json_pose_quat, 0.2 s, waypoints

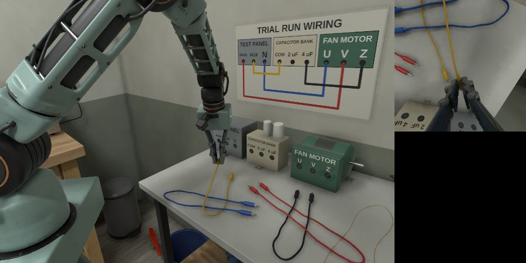R 417 355 75, 5 17 -98, -95 31 1, 11. Base. Camera 330 -382 447, 3 94 -35, 100 -6 -8
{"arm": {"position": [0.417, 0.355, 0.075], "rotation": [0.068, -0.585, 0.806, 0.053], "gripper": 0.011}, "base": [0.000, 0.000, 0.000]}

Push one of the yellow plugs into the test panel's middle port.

{"arm": {"position": [0.418, 0.385, 0.079], "rotation": [0.072, -0.530, 0.844, 0.049], "gripper": 0.000}}
